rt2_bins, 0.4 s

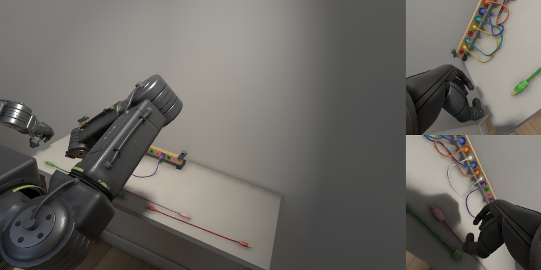R 465 -36 50, 0 -33 -94, 100 0 0, 10, tips 15 23 90, 14 56 91, 5 37 62, -8 34 55, -18 33 50. L 464 301 53, 0 33 -94, -100 1 0, 10, tips 14 -23 91, 14 -55 92, 5 -36 62, -8 -34 56, -18 -33 50. Base. Camera -103 -455 647, 84 23 -50, 35 -92 16

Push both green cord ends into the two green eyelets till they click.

0 128 127 128 128 128 128 222 128 128 128 128 128 128 128 128 128 128 128 128 128 128 128 128 127 128 128 128 128 222 128 128 128 128 128 128 128 128 128 128 128 128 128 128 128 104 89 128
